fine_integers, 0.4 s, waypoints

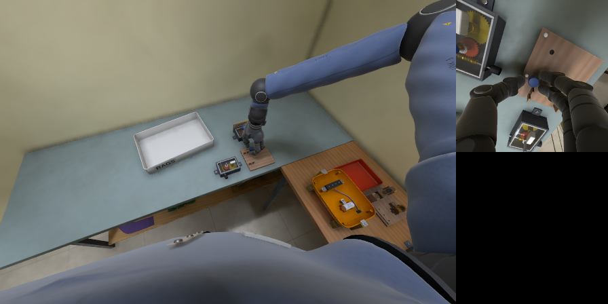R 656 -102 858, -1 0 -100, -71 -70 1, 25, tips 0 -25 177, 15 23 178, -15 23 178. Base. Head 3 57. Camera 128 -2 1615, 55 3 -84, 5 -100 0
65594,-10239,85753,28939,-12111,-174,2528,0,-2453,17687,1517,2318,17792,-1517,2332,17820,0,0,0,455,9879

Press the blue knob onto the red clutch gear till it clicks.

65614,-10342,85718,28940,-12121,-160,1678,0,-1903,17687,1517,1868,17792,-1517,1882,17820,-1,8,0,481,9858
